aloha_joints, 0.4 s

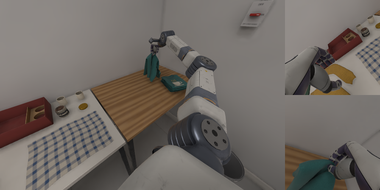R joints 111 79 -94 52 78 -50 5, 556 -792 271, 28 -17 -94, 80 -50 33, 0, tips 16 44 122, 22 59 126, 5 56 124, -13 53 121, -28 55 110. L joints 77 75 -49 131 72 -73 41, 488 260 262, 25 -7 -97, -94 24 -26, 51, tips 15 -14 124, 21 -80 126, 4 -80 125, -13 -80 122, -27 -83 110. Torso joints 625. Base. Head -52 40. Camera 103 -67 526, 47 -60 -64, -79 -62 0
[1.336, 1.310, -0.864, 2.283, 1.251, -1.276, 0.723, 0.54, 0.015, -0.014, 0.124, 0.021, -0.080, 0.126, 0.004, -0.080, 0.125, -0.013, -0.080, 0.122, -0.027, -0.083, 0.110, 1.946, 1.385, -1.638, 0.914, 1.363, -0.870, 0.091, 0.00, 0.016, 0.044, 0.122, 0.022, 0.059, 0.126, 0.005, 0.056, 0.124, -0.013, 0.053, 0.121, -0.028, 0.055, 0.110, 0.625, 0.000, 0.000, 0.000, -0.907, 0.697]

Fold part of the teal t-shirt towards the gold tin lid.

[1.333, 1.313, -0.864, 2.284, 1.250, -1.272, 0.723, 0.54, 0.015, -0.014, 0.124, 0.021, -0.080, 0.126, 0.004, -0.080, 0.125, -0.012, -0.080, 0.122, -0.028, -0.082, 0.110, 1.906, 1.331, -1.708, 0.895, 1.394, -0.842, 0.147, 0.00, 0.018, 0.058, 0.116, 0.020, 0.047, 0.121, 0.005, 0.054, 0.123, -0.013, 0.053, 0.121, -0.028, 0.055, 0.110, 0.626, 0.000, 0.000, 0.000, -0.905, 0.697]
